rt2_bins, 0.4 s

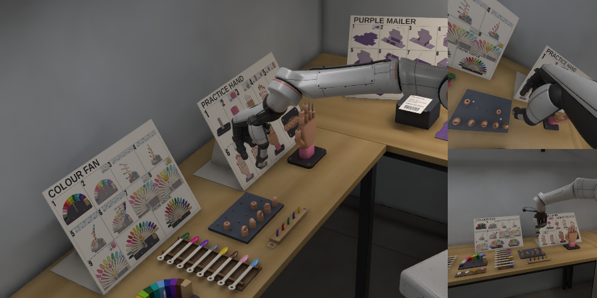R 589 380 167, 0 -1 -100, 98 17 0, 22, tips 21 36 176, 22 97 178, 9 62 105, -14 57 93, -30 56 84. Base. Camera -857 1221 1200, 76 -40 -51, -49 -87 -6

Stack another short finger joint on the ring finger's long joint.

0 98 191 96 129 128 111 214 128 128 128 128 128 128 128 128 128 128 128 128 128 128 128 128 128 128
